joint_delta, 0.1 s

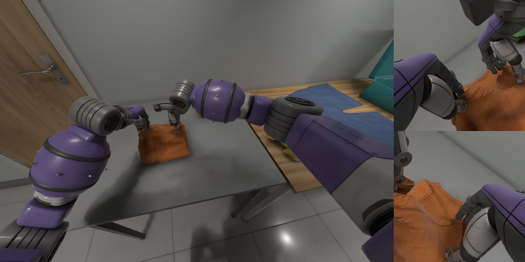R joints 100 21 -80 82 52 -68 58, 600 1 863, -15 9 -99, 98 14 -13, 52, tips 15 14 125, 21 80 126, 4 80 125, -13 81 122. L joints 61 25 -28 116 22 -87 31, 559 107 921, 14 -8 -99, -98 14 -15, 1, tips 16 -41 123, 21 -57 125, 4 -58 125, -12 -53 122. Torso joints 404. Base. Head -11 47. Camera 173 -16 1284, 67 -14 -73, -20 -98 0

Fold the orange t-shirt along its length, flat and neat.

R496517499542486488524507t500497500i500503500m500503500r500503500 L500500500500500500500499t500497499i500503499m500501499r500500500 B500500500 E501500
